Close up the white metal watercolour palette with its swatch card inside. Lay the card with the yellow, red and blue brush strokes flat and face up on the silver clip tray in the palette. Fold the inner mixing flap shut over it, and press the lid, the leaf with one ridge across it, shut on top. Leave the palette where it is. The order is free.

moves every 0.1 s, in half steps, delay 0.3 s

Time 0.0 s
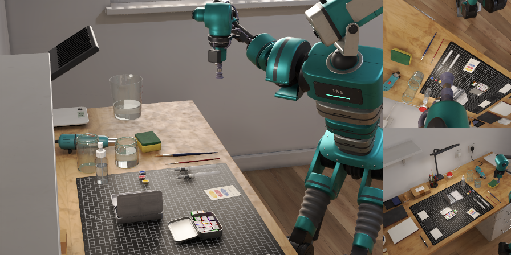C521 R520632686500600500585500447040e523601754

hold
R500506500e487520495
R500518500e468556488
R499534498e462580485
R499546498502500499500e469582486
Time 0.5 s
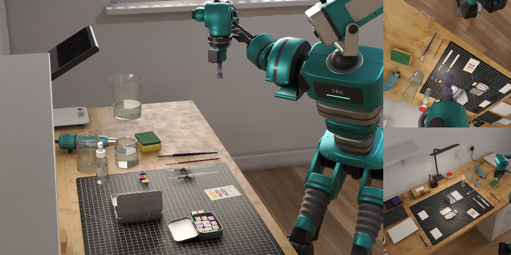C521 R520633686500600500585500447040e523601754

R500554500e480574490
R500550500e489562496
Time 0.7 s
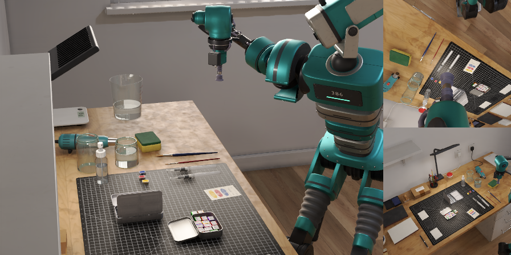C521 R520635686500600500585500447040e519607753

R500544500e495554498
R501540502e496550497
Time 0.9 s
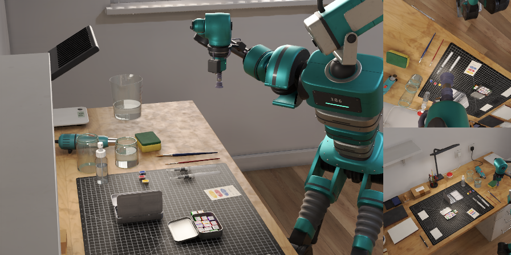C521 R520641685500600500585500447040e516616752

R501534502e496548497
R501520502498500501500e496538495
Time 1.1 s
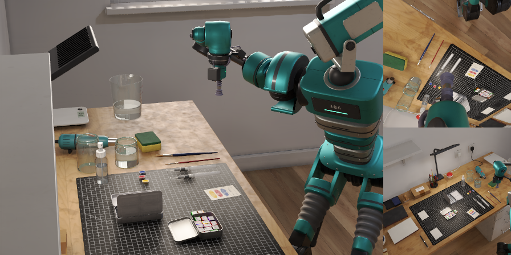C521 R520647685500600500585500447040e515623751

hold
R500500500
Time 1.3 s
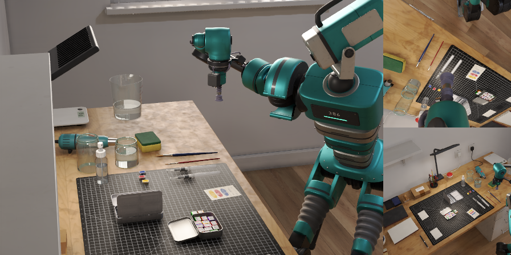C521 R520650686500600501585500447040e514629751

hold
hold
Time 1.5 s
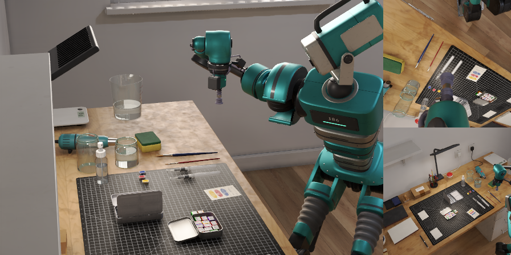C521 R520653686500600500585500447040e514634750

hold
R499500498500502500500
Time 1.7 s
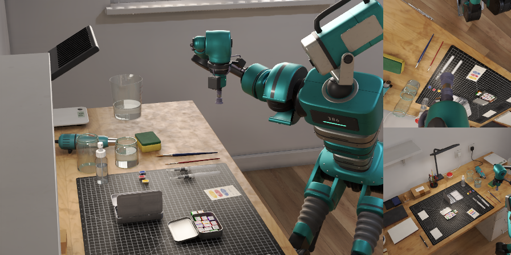C521 R520652686500600500585500447040e514634750

R498502496500506500500
R497506495499512498500e496504495
R497508493499518498500e491510495
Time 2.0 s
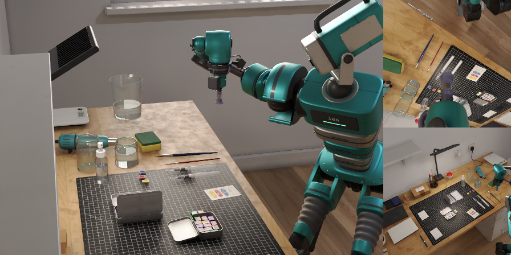C521 R520652686500600500585500447040e514634750

R494508492498524496500e491512495
R494510487498532496500e489510492
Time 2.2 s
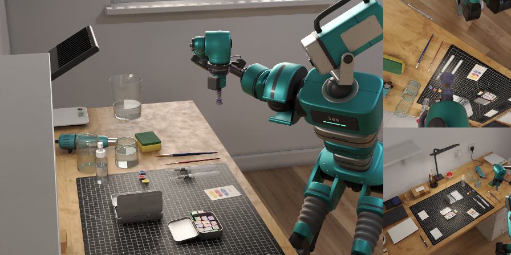C521 R520653685500600500583500444040e513634750

R492512484498538496500e487512491
R492514482497542495500e484518485
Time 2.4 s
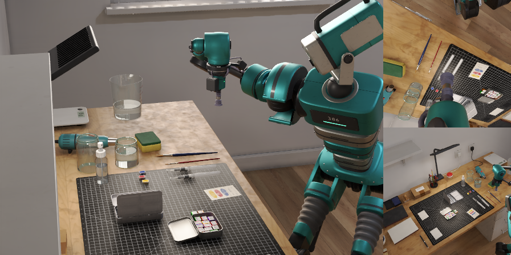C521 R519654684501600499578499438040e512635749

R493516479497548495500e483518483
R491518476499552494500e483514483
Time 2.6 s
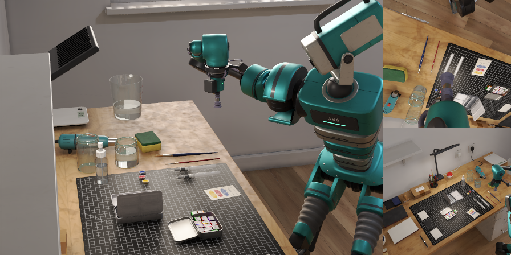C521 R518655683502600498569497428040e511636748

R492520473499556494500e483516482
R494522472501562493500e480520476
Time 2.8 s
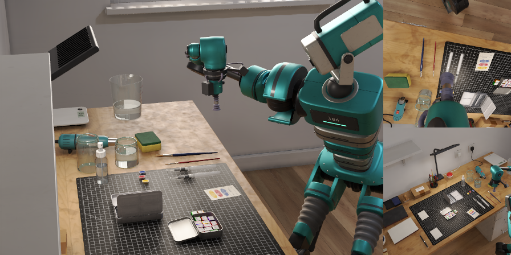C521 R518656681504600497556495417040e510638747

R493522470501566493500e479522474
R493524466503568492500
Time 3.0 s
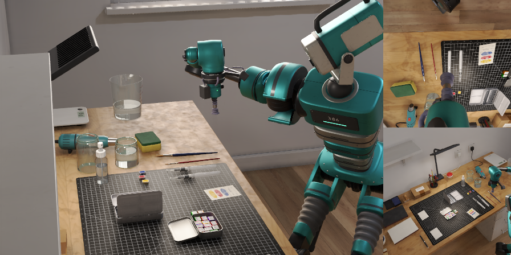C521 R517659678506600496537494407040e508639745

R495524465503570492500
R496526462505574491500
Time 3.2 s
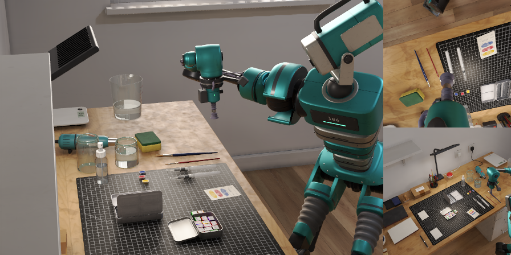C521 R516660676507600495520494402040e505642742

R497526461507576492500
R499528461507576492500
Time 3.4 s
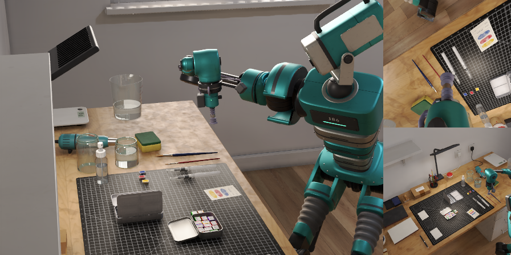C521 R515663672509599494494495400040e503644739

R501528460508576494500
R504526461509576496500
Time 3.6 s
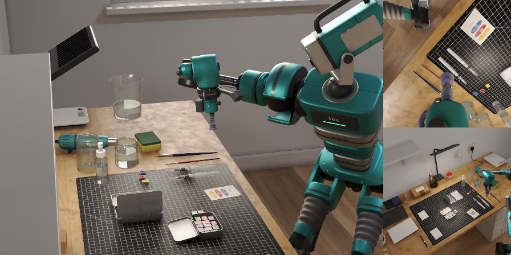C521 R515667667511599493460498408040e501646735

R506526460509576496500e485504463
R506526460509576496500e488490464
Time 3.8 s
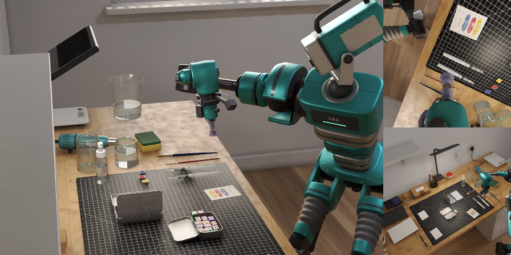C521 R515669663512599493441502419040e499648731

R506526462510574498500e488496464
R507526464511572499500e488504464
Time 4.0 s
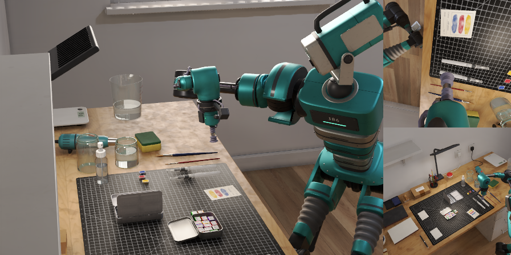C521 R516673658512599494416507446040e497651726

R507524464509570500500e489504463
R508522465507566501500e492502460
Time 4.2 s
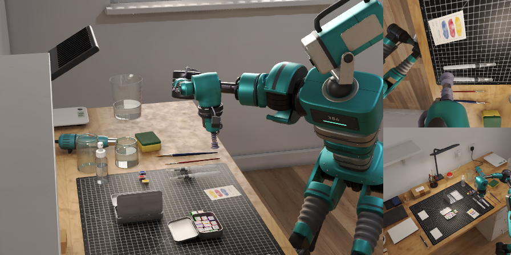C521 R516675654511599495407509465040e495650722

R508522470508562503500e493498466
R507520472506560504500
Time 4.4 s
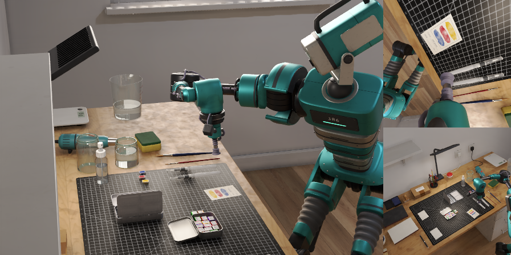C521 R517678649510599496401510499040e494651717

R507518472506556504500
R508518474506552504500e496496467
